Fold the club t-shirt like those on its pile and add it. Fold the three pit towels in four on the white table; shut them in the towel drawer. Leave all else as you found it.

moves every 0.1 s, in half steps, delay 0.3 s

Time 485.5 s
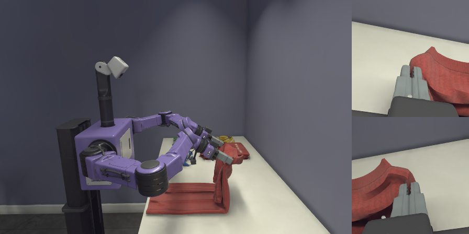C512 R558602487586550499498500400004e480580409 L559602543587550499499500400004e481580621

R543500500 L543500500 B482500500
R543500498 L543500498 B482500500
R545500498 L543500498 B483500500
R545500500 L545500498e512504481 B483500500
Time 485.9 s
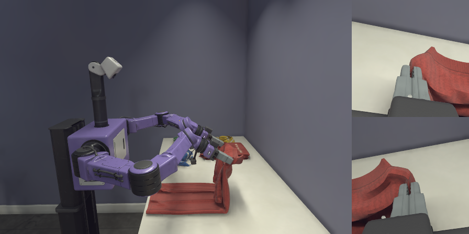C512 R558602487586551499498500400004e475581412 L559602543587550499499500400004e475580619

R545498500e511502520 L545500500e514510480 B483500500
R543498500 L543500500 B483500500
R541494500 L541496500 B483500500
R541500499 L541498500 B483500500
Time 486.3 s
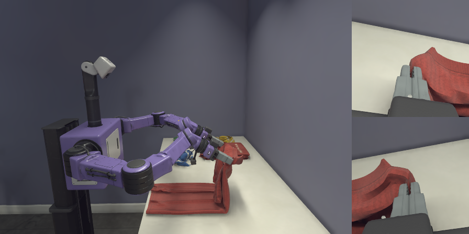C512 R558602487586550499498500400004e469581415 L559602542587550499499500400004e470580616

R541500499 L541500499 B484500500
R541500499 L541500499 B484500500
R541500499 L541500499 B484500500
R539500499 L539500499 B485500500
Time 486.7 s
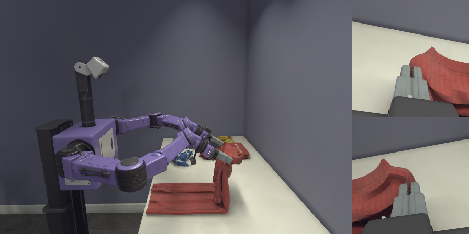C512 R558602487586550499498500400004e463581418 L559602543587550499499500400004e464580612

R537498499 L537498499 B486500500
R537500499 L537500499 B486500500
R537500499e509506522 L537500499 B486500500
R535500500 L535498500 B486500500
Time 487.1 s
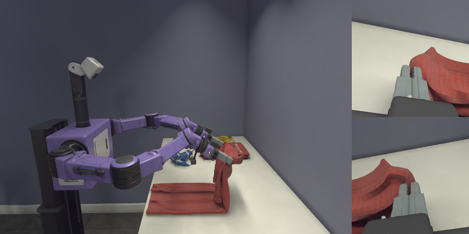C512 R558602487586550499498500400004e458581422 L559602542587550499499500400004e460580609

R533498498 L533498500 B487500500
R531498499 L531498499 B488500500
R530498497 L529500499 B488500500
R529500499 L529500499e508504480 B489500500
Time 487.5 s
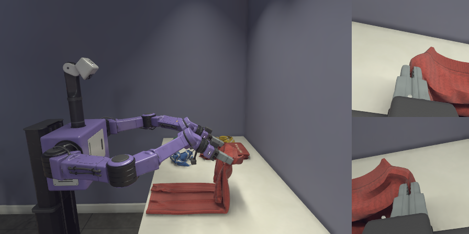C512 R558602487586550499498500400004e454581426 L559602543587550499499500400004e455580605

R526498498 L527498500e509506477 B490500500
R525498500 L525498500 B490500500
R525500500 L524500498 B491500500
R520500499 L520500499 B492500500
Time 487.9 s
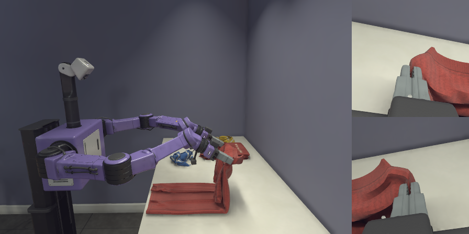C512 R558602487586550499498500400004e450581430 L559602543587550499499500400004e452580601

R518500500 L520500499 B492500500
R518500498 L519500502 B493500500
R516498500 L516498500 B494500500
R515500501 L514498499 B494500500
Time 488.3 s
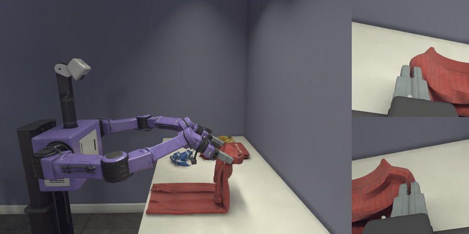C512 R559602487586550499498500400004e447581433 L560602542587550499499500400004e449580598

R512500499 L513500501 B495500500
R510500500 L508498500 B496500500
R508498500 L508500500 B497500500
R506500501 L506500499 B498500500
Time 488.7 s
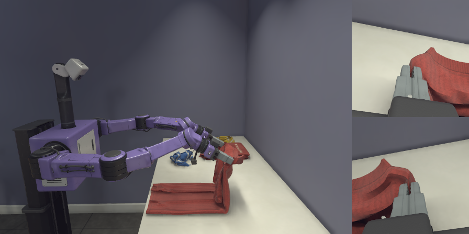C512 R559602487586550499499500400004e445581436 L560602543587550499499500400004e447580595

R504500499 L504500501 B498500500
R504500499 L504500501
hold
R500498500
